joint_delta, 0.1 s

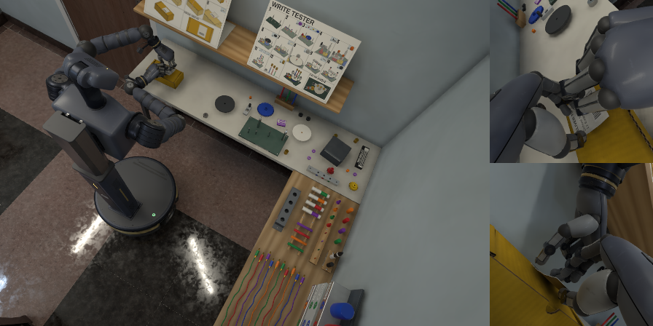R joints 41 -2 -79 91 -54 -103 65, 546 37 882, 71 -43 -56, 62 -1 79, 14, tips 15 32 124, 24 61 126, 6 62 125, -10 40 66, -22 40 59. L joints 70 27 -66 77 92 -70 -46, 588 48 878, 6 0 -100, -4 100 0, 29, tips 15 -24 124, 24 -69 126, 6 -68 125, -10 -40 66, -21 -39 60. Torso joints 628. Base. Camera -409 -750 2324, 42 9 -90, 44 -89 12

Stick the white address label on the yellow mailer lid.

R500500500500500500500499t500500500i500500500m500499500r500500500l500500500 L494488495502489511510499t500500500i500501499m500500500r500500500l500500500 B500500500
